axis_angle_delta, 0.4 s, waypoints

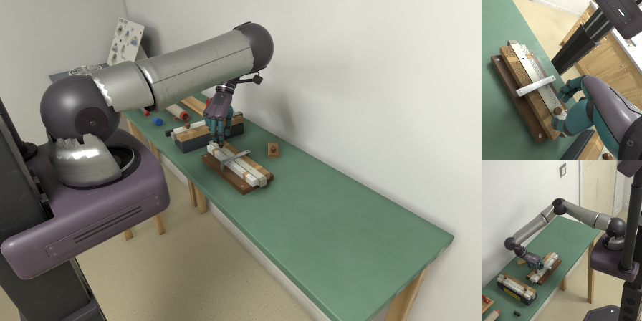R 477 214 90, 0 0 -100, -90 -44 0, 39, tips 13 20 124, 24 74 125, 7 73 125, -10 41 63, -22 40 56. Base. Camera -29 -531 594, 50 66 -56, 77 -63 -5

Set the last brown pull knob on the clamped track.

position: 3.9 -2.6 -0.6; rotation: -0.01 0.00 1.00 46.6; gripper: 3.8; thumb: 0.1 0.1 0.1; index: 0.0 0.0 0.0; middle: 0.0 0.0 0.0; ring: 0.0 0.0 0.2; little: 0.0 0.0 0.2
base: 0.0 0.0 0.0
